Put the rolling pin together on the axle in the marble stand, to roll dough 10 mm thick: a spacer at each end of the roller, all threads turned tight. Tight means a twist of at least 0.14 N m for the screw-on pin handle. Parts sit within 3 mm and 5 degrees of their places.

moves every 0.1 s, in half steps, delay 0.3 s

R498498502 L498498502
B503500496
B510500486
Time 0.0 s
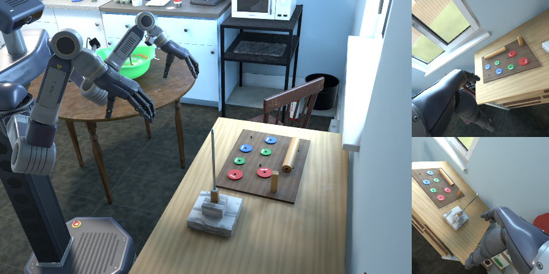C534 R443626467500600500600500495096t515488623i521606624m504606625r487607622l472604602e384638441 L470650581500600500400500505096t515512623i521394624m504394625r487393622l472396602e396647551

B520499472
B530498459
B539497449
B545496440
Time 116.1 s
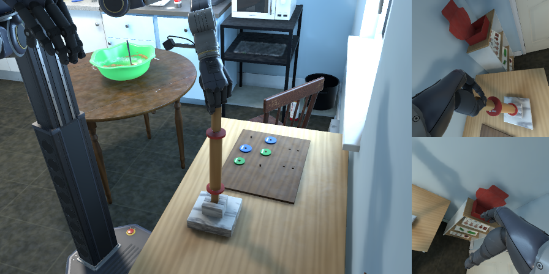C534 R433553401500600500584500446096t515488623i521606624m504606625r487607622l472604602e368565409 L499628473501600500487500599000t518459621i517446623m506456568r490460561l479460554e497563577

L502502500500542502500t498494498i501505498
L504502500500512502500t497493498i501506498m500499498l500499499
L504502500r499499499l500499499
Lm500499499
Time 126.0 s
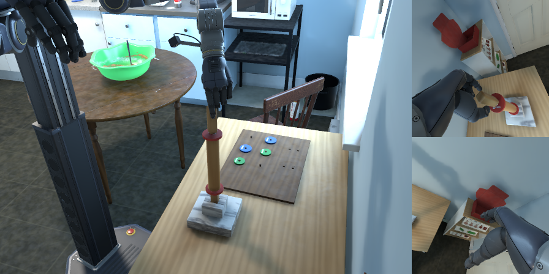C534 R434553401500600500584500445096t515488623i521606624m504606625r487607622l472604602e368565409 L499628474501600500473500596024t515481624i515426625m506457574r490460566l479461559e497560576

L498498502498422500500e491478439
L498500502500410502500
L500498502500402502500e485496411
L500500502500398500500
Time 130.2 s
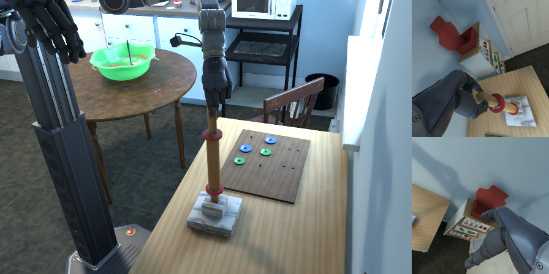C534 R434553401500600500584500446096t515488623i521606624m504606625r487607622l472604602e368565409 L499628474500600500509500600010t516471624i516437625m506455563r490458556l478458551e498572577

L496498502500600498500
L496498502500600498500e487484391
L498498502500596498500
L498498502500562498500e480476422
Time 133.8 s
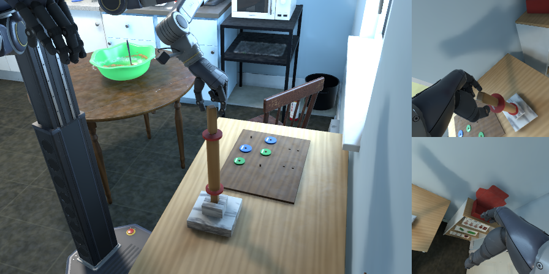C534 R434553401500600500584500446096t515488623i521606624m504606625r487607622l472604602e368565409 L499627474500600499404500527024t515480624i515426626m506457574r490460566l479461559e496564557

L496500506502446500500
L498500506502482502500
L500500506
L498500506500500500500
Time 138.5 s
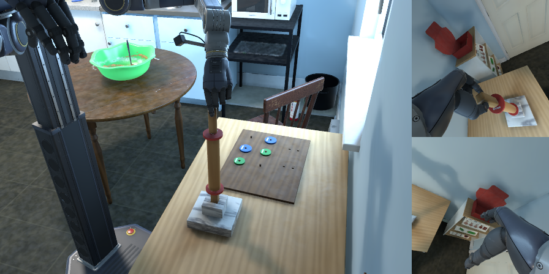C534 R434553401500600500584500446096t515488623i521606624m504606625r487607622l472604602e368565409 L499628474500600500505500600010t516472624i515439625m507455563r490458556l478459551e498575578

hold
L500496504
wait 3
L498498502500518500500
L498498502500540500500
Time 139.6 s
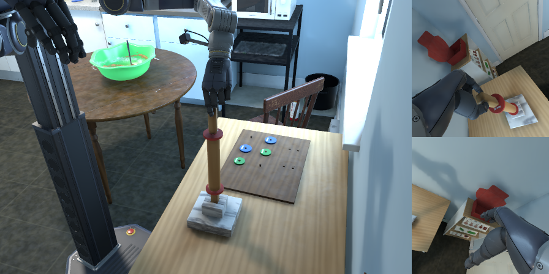C534 R434553401500600500584500446096t515488623i521606624m504606625r487607622l472604602e368565409 L499628474501600500531500595010t516472624i515439625m507455563r490458556l478459551e498580574

L498498502500582500500e489486407
L498498502500570498500
L498498504500562498500
L498498504502560500500t495486496r500499499
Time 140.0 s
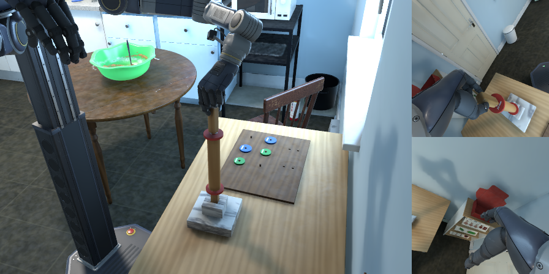C534 R434553401500600500584500446096t515488623i521606624m504606625r487607622l472604602e368565409 L499628474500600499583501556010t518472624i515439625m507455563r490458556l478459551e496581557

L498498504502560498500
L498498504500558498500
L498498506500538500500t492486496i503516495
hold
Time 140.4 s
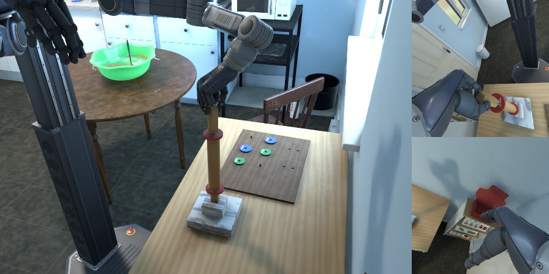C534 R434553401500600500584500446096t515488623i521606624m504606625r487607622l472604602e368565409 L499628474500600500599500513010t521472624i515438625m507455563r490457556l478459551e491578541

L499498508500504498500t490487496
hold
Lt493490497i502514496
Lt497496499i501505499
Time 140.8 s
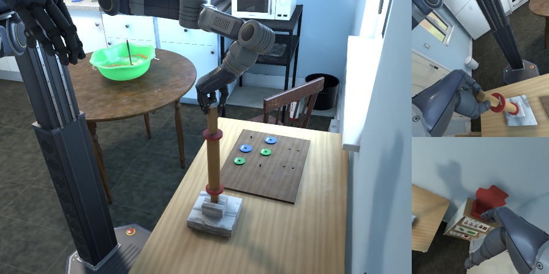C534 R433553401500600501584500446096t515488623i521606624m504606625r487607622l472604602e368565409 L499628473500600500600500496010t522471624i515437626m507455563r490457556l478459551e488577535

L498496504500500500500t501501500i500499500
Lt501502500i500498500
L498496506500500500500t500503500i500497500
L498488506500494500500t500504500i500497500
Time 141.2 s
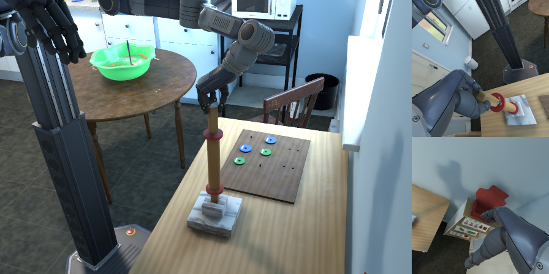C534 R434553401500600500584500446096t515488623i521606624m504606625r487607622l472604602e368565409 L499628474500600500600500497012t522472624i515436626m507455563r490457556l478459551e488577535

L498478506500486500500t497511500i500489499m500499503r500502503l501502502
L498464506500478500500t495518500i500482499m500501506r500502506l500502505e512482525
L496454506500472500500t495519500i500480499m500500506r500501505l500502505
L483460517500466500500t496512500i500487500m499500506r500500503
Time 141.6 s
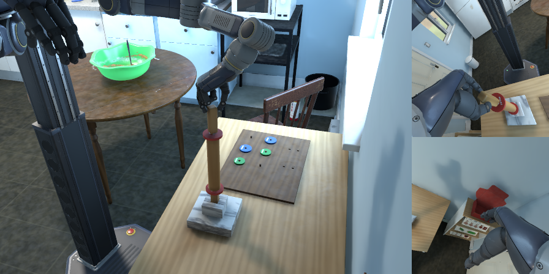C534 R434553401500600500584500446096t515488623i521606624m504606625r487607622l472604602e368565409 L499625474500600500600500502020t522478624i515430626m507455564r490458556l478459551e489576536

L464474529498464500500m499501505r500500502l501500502
L451484540498464500500t498501500m500501504r500500502l501500502
L444488546500464500500r500500502e519514596
L440490547500466502500m500500501r500500502l500500502e513506587
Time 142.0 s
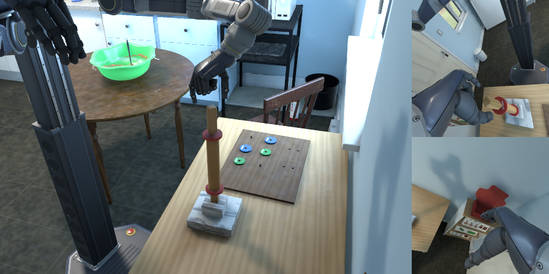C534 R434553401500600501584500446096t515488623i521606624m504606625r487607622l472604602e368565409 L495617476501600500597499526047t516495624i515411625m506456572r490459562l478461557e495575550

L438492545500466502500r500500502e505508585
L440492543500466502500r500500502e500510578
L445492540498468502500e497502568
L453498534500474502500e496502552
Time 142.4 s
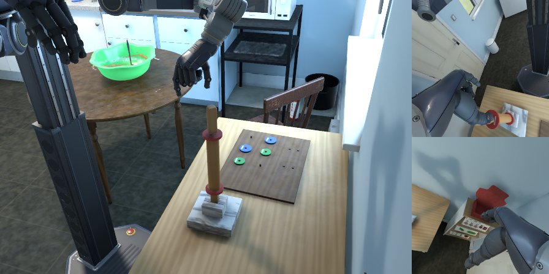C534 R434553401500600501584501446096t515488623i521606624m504606625r487607622l472604602e368565409 L483615486501600501586499550047t515496624i515411625m506456574r490459565l479461559e498577570

L468494524500482502500e497496536
L485496513e498496520
L496498506500498500500e500500506
L498500502e500502500
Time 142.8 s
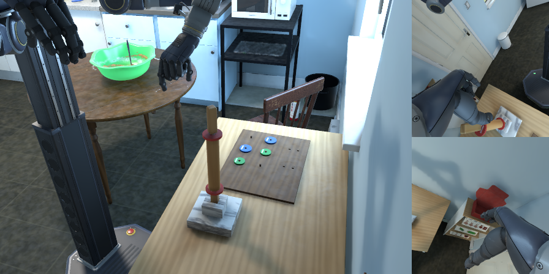C534 R433553401500600500584500446096t515488623i521606624m504606625r487607622l472604602e368565409 L473614493501600500575500566047t515495624i515411625m506456574r490459566l479461559e497577583

hold
hold
hold
hold
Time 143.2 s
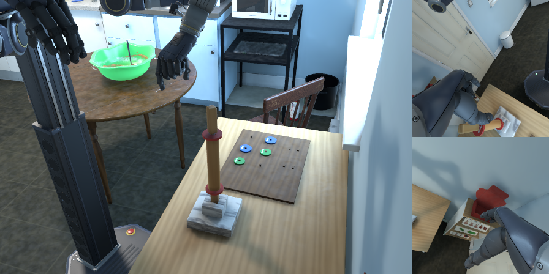C534 R434553401500600500584500446096t515488623i521606624m504606625r487607622l472604602e368565409 L473614493501600500574500567047t515495624i515411625m506456574r490459566l479461559e497576584

hold
hold
hold
hold
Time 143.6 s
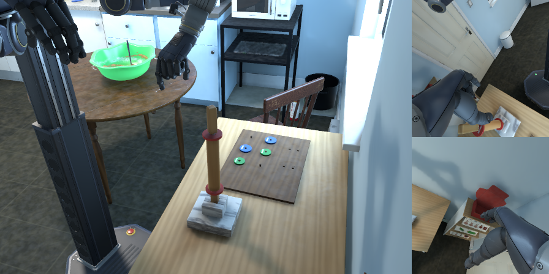C534 R434553401500600500584500446096t515488623i521606624m504606625r487607622l472604602e368565409 L473614493501600500574500567047t515495624i515411625m506456574r490459566l479461559e497576584

hold
hold
hold
hold
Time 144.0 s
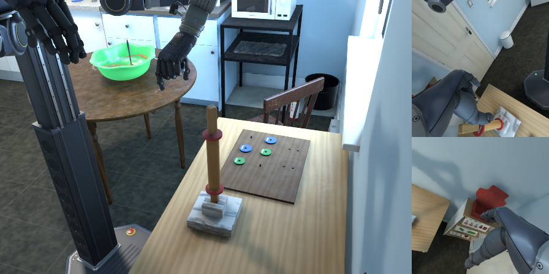C534 R434553401500600500584500446096t515488623i521606624m504606625r487607622l472604602e368565409 L473614493501600500574500567047t515495624i515411625m506456574r490459566l479461559e497576584

hold
hold
hold
hold
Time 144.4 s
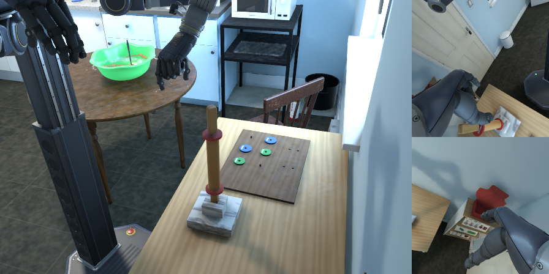C534 R434553401500600500584500446096t515488623i521606624m504606625r487607622l472604602e368565409 L473614493501600500574500567047t515495624i515411625m506456574r490459566l479461559e497576584

done
